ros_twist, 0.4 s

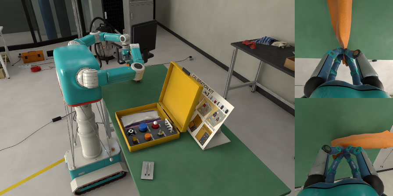R 465 67 118, 2 18 -98, 76 64 13, 4, tips 0 -11 121, 5 0 119, 0 6 119, -7 0 120. L 473 240 118, -2 -18 -98, -75 -65 13, 3, tips 0 7 124, 8 0 125, 0 -9 124, -8 0 124. Base. Camera -149 -1463 952, 36 75 -56, 90 -44 -1

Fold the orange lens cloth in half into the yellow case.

right_twist: {linear: {x: -0.075, y: -0.005, z: 0.070}, angular: {x: -0.07, y: 0.02, z: -0.01}}
right_gripper: {position: 0.000}
right_thumb: {thumb_x: 0.000, thumb_y: 0.000, thumb_z: 0.000}
right_index: {index_x: 0.000, index_y: 0.000, index_z: 0.000}
right_middle: {middle_x: 0.000, middle_y: 0.000, middle_z: 0.000}
right_ring: {ring_x: 0.000, ring_y: 0.000, ring_z: 0.000}
left_twist: {linear: {x: -0.073, y: -0.008, z: 0.070}, angular: {x: 0.07, y: 0.00, z: 0.00}}
left_gripper: {position: 0.000}
left_thumb: {thumb_x: 0.000, thumb_y: 0.000, thumb_z: 0.000}
left_index: {index_x: 0.000, index_y: 0.000, index_z: 0.000}
left_middle: {middle_x: 0.000, middle_y: 0.000, middle_z: 0.000}
left_ring: {ring_x: 0.000, ring_y: 0.000, ring_z: 0.000}
cmd_vel: {linear: {x: 0.000, y: 0.000}, angular: {z: 0.000}}
